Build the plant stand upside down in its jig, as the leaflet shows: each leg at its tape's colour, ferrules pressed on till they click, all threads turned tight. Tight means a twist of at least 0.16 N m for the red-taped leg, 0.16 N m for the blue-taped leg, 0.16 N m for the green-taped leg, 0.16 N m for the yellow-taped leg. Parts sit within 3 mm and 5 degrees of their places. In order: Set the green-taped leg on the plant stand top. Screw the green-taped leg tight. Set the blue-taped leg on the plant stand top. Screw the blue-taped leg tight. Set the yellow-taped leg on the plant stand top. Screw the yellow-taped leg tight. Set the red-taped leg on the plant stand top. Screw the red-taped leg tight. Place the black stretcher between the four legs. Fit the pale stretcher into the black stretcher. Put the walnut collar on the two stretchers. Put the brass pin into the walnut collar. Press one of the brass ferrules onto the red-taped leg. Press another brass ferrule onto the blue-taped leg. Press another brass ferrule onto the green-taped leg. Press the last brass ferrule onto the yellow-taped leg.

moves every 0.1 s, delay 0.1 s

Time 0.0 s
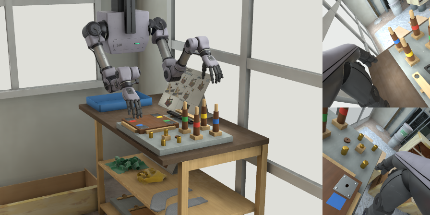C516 R464685885500600500548500413096t515488623i526605624m505606625r484606622l460602603e427666976 L567652943500600500452500587096t515512623i526395624m505394625r484394622l460398603e517658999

hold
R500499500 L500499500
R500495500e500495500 L500495500e500495500
R500490500e500490500 L500490500e500490500
R500485499e500485500 L500485500e500485500
R500482500e500482500 L500482500e500482500
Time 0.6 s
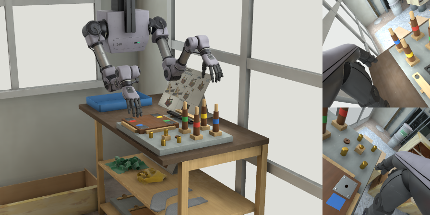C516 R463683885500600500548500413096t515488623i526605624m505606625r484606622l460602603e427664976 L567650943500600500452500587096t515512623i526395624m505394625r484394622l460398603e517656999

R500478500e500479499 L500478500e500479499
R500473500e501477499 L500473500e501476497
R500475500e501478499 L500475500e501477498
R500478500e500479500 L500478500e500479499
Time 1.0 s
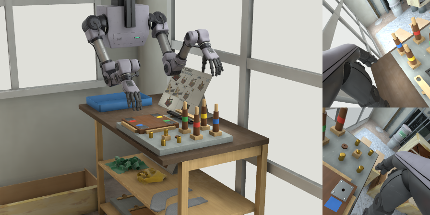C516 R463674885500600500548500413096t515488623i526605624m505606625r484606622l460602603e427656975 L567641943500600500452500587096t515512623i526395624m505394625r484394622l460398603e517647999

R500480500e500479500 L500480500e500479500
R500480500e500479500 L500480500e500479500
R500478500e500478500 L500478500e500478500
R500477500e500478500 L500478500e500478500
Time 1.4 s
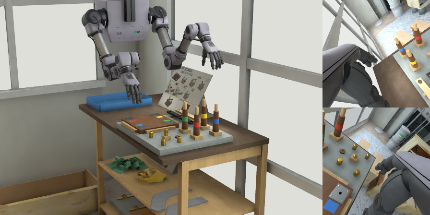C516 R464664885500600500548500413096t515488623i526605624m505606625r484606622l460602603e427647975 L567631943500600500452500587096t515512623i526395624m505394625r484394622l460398603e517638999

R500479500e500479500 L500480500e500479500
R500480500e500479500 L500480500e500479500
R500480500e500479500 L500479500e500479500
R500480500e500479500 L500479500e500479500
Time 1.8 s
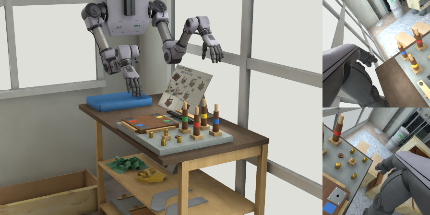C516 R464655885500600500548500413096t515488623i526605624m505606625r484606622l460602603e427638975 L567622943500600500452500587096t515512623i526395624m505394625r484394622l460398603e517629999

R500479500e500479500 L500479500e500479500
R500480500e500479500 L500480500e500479500
R500479500e500479500 L500479500e500479500
R500479500e500479500 L500479500e500479500
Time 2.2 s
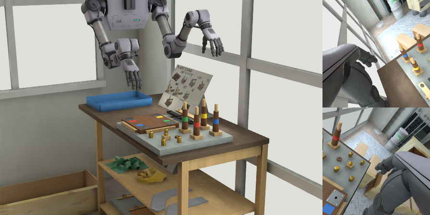C516 R463647885500600500548500413096t515488623i526605624m505606625r484606622l460602603e427629975 L567615943500600500452500587096t515512623i526395624m505394625r484394622l460398603e517620999

R500478500e500479500 L500479500e500479500
R500480500e500480500 L500480500e500480500
R500480500e500479500 L500480500e500480500
R500480500e500479500 L500480500e500480500
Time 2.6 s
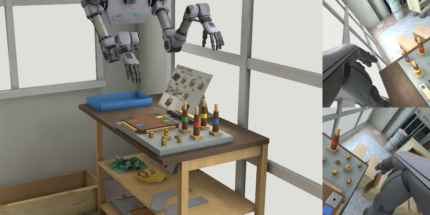C516 R463637885500600500548500413096t515488623i526605624m505606625r484606622l460602603e427620975 L567605943500600500452500587096t515512623i526395624m505394625r484394622l460398603e517611999

R500479500e500479500 L500480500e500479500
R500479500e500479500 L500479500e500479500
R500479500e500479500 L500479500e500479500
R500482500e499480501 L500482500e499481501
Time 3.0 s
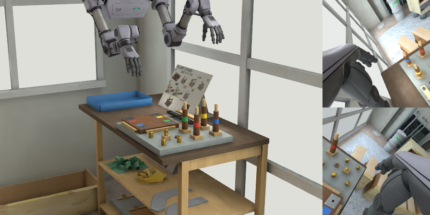C516 R464629885500600500548500413096t515488623i526605624m505606625r484606622l460602603e427611975 L567596943500600500452500587096t515512623i526395624m505394625r484394622l460398603e517602999

R500487500e498481502 L500486500e498483503
R500492500e498487502 L500492500e498489502
L500496500
hold
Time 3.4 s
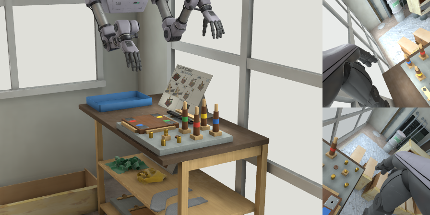C516 R464623885500600500549500413096t515488623i526605624m505606625r484606622l460602603e427604976 L567590943500600500452500587096t515512623i526395624m505394625r484394622l460398603e516595999

hold
hold
R500499500
hold
B501498501
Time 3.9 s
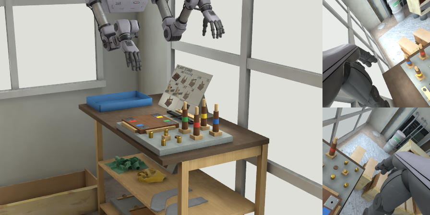C516 R464623885500600500548500413096t515488623i526605624m505606625r484606622l460602603e427604976 L567590943500600500452500587096t515512623i526395624m505394625r484394622l460398603e517595999

B504494503
B507490505
B510485508
B512480510
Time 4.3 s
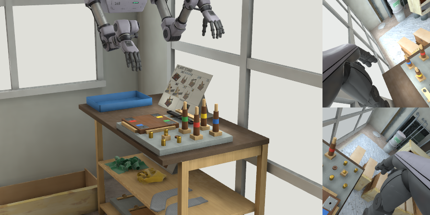C516 R464623882500600500549500413096t515488623i526605624m505606625r484606622l460602603e426604973 L566590941500600500451500587096t515512623i526395624m505394625r484394622l460398603e516595999

B515476513
B518472515
B520468517
B523464519
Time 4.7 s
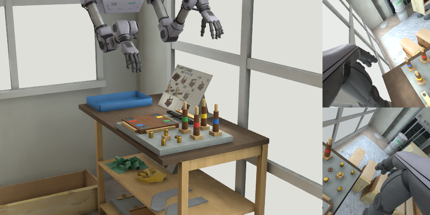C516 R464623872500600500553500415096t515488623i526605624m505606625r484606622l460602603e423604963 L564590935500600500447500585096t515512623i526395624m505394625r484394622l460398603e511595999

B525461520
B528458522
B530454525
B532451526
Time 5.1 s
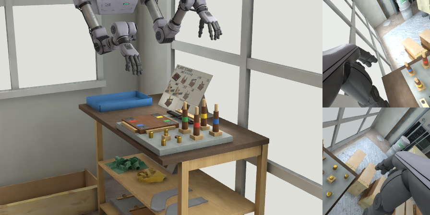C516 R465623856500600500558500419096t515488623i526605624m505606625r484606622l460602603e419604945 L561590925500600500442500581096t515512623i526395624m505394625r484394622l460398603e504595986

B534448527
B535446528
B537443531
B539442532
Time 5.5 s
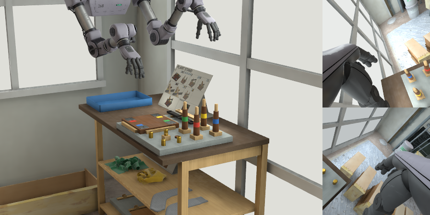C516 R468623834500600500565500424096t515488623i526605624m505606625r484606622l460602603e414604920 L557590912500600500435500576096t515512623i526395624m505394625r484394622l460398603e497595968

B539441531
B540439532
B542437534
B543436534
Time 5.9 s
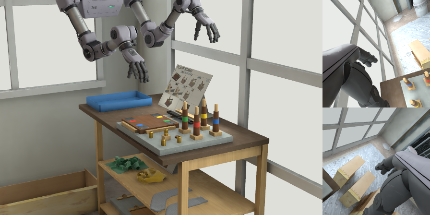C516 R473623811500600500572500430096t515488623i526605624m505606625r484606622l460602603e412603891 L555590896500600500428500570096t515512623i526395624m505394625r484394622l460398603e489595947

B542436534
B542436534
B542437533
B543436534
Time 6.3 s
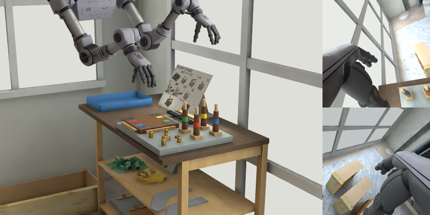C516 R481623787500600500578500438096t515488623i526605624m505606625r484606622l460602603e412603860 L554590880500600500422500562096t515512623i526395624m505394625r484394622l460398603e484595924

B540439533
B539440532
B539442531
B539442531
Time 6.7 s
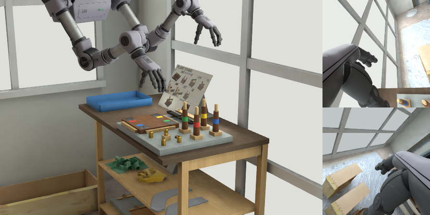C516 R492623764500600500584500446096t515488623i526605624m505606625r484606622l460602603e416603830 L555590863500600500416500554096t515512623i526395624m505394625r484394622l460398603e481595900

B536445529
B535446529
B533449527
B531453525
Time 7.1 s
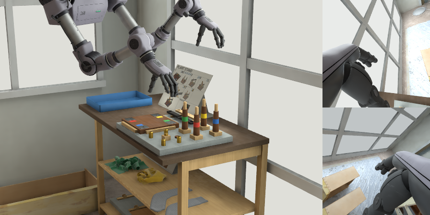C516 R503622743500600500588500453096t515488623i526605624m505606625r484606622l460602603e422604803 L558590848500600500412500547096t515512623i526395624m505394625r484394622l460398603e480595879

B529455524
B526459521
B524462520
B522467518
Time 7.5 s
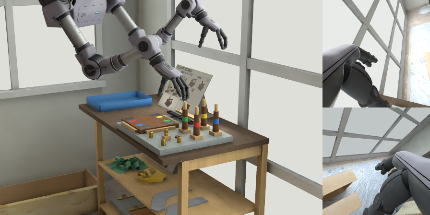C516 R512622731500600500591500459096t515488623i526605624m505606625r484606622l460602603e428603782 L560590839500600500409500541096t515512623i526395624m505394625r484394622l460398603e481595862

B520470516
B517474514
B514478512
B511482509
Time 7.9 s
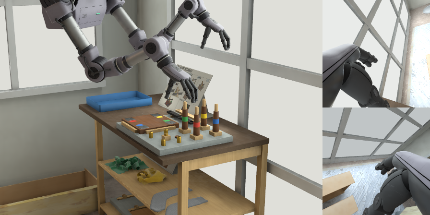C516 R520622720500600500593500464096t515488623i526605624m505606625r484606622l460602603e433603768 L562590831500600500407500536096t515512623i526395624m505394625r484394622l460398603e482595850

B508487506
B505491504
hold
hold
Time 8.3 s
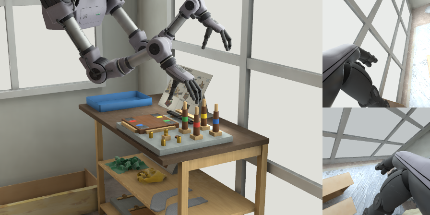C516 R523622716500600500594500465096t515488623i526605624m505606625r484606622l460602603e436604762 L563590828500600500406500535096t515512623i526395624m505394625r484394622l460398603e483595845

hold
hold
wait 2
Lr500505501
Lr502528499l503515506
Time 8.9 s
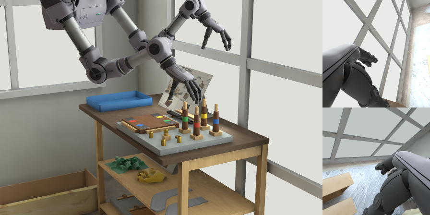C516 R523622716500600500594500465096t515488623i526605624m505606625r484606622l460602603e436604762 L563590828500600500406500535096t515512623i526395624m505394625r484394622l460398603e483595845

Lr505559477l510546501
Lr504557451l512561476
Lr502532448l508544452
Lr500507469l503517461
